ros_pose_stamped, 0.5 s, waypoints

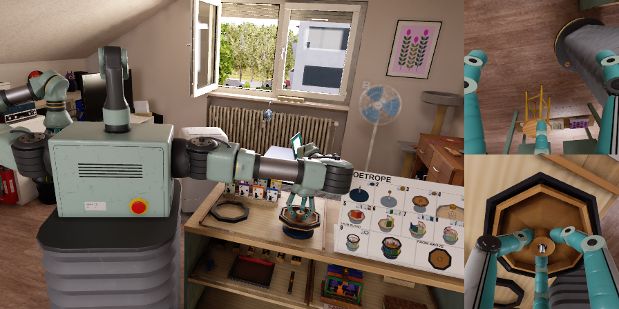R 246 -602 965, 0 0 -100, -87 49 0, 25, tips 0 -19 146, 18 11 146, -18 10 146. L 355 280 1161, 0 0 -100, 0 -100 0, 142, tips 0 82 147, 71 -41 147, -71 -41 147. Base. Camera -808 -203 1588, 93 -11 -34, -10 -99 6
right_pose: {position: {x: 0.2455, y: -0.6024, z: 0.9646}, orientation: {x: 0.506, y: -0.863, z: 0.000, w: 0.002}}
right_gripper: {position: 0.0248}
right_thumb: {thumb_x: 0.0000, thumb_y: -0.0193, thumb_z: 0.1460}
right_index: {index_x: 0.0179, index_y: 0.0106, index_z: 0.1458}
right_middle: {middle_x: -0.0183, middle_y: 0.0104, middle_z: 0.1456}
left_pose: {position: {x: 0.3553, y: 0.2797, z: 1.1614}, orientation: {x: -1.000, y: 0.000, z: 0.001, w: 0.000}}
left_gripper: {position: 0.1421}
left_thumb: {thumb_x: 0.0000, thumb_y: 0.0820, thumb_z: 0.1466}
left_index: {index_x: 0.0711, index_y: -0.0411, index_z: 0.1465}
left_middle: {middle_x: -0.0711, middle_y: -0.0410, middle_z: 0.1465}
base: {forward: 0.0000, left: 0.0000, turn_left: 0.000}

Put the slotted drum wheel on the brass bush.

right_pose: {position: {x: 0.2454, y: -0.6025, z: 0.9619}, orientation: {x: 0.506, y: -0.862, z: 0.000, w: 0.002}}
right_gripper: {position: 0.0216}
right_thumb: {thumb_x: 0.0000, thumb_y: -0.0204, thumb_z: 0.1460}
right_index: {index_x: 0.0189, index_y: 0.0107, index_z: 0.1458}
right_middle: {middle_x: -0.0194, middle_y: 0.0104, middle_z: 0.1457}
left_pose: {position: {x: 0.3552, y: 0.2797, z: 1.1617}, orientation: {x: -1.000, y: 0.000, z: 0.001, w: 0.000}}
base: {forward: -0.0001, left: -0.0002, turn_left: 0.000}
